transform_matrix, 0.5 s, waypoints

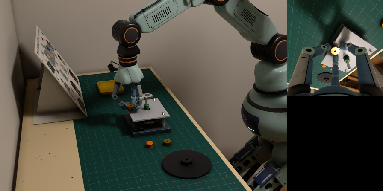R 560 139 76, -1 0 -100, -100 -2 1, 27, tips 0 -22 146, 19 11 146, -18 11 146. Base. Camera 779 1306 621, -20 -90 -40, -97 23 -3
matrix: 0.017 -1.000 -0.012 0.560 -1.000 -0.017 -0.004 0.139 0.004 0.012 -1.000 0.076; gripper: 0.027; thumb: 0.000 -0.022 0.146; index: 0.019 0.011 0.146; middle: -0.018 0.011 0.146
base: 0.000 0.000 0.000

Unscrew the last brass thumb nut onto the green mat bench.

matrix: -0.600 -0.800 -0.011 0.561 -0.800 0.600 -0.009 0.138 0.014 0.003 -1.000 0.084; gripper: 0.031; thumb: 0.000 -0.024 0.146; index: 0.020 0.012 0.146; middle: -0.020 0.012 0.146
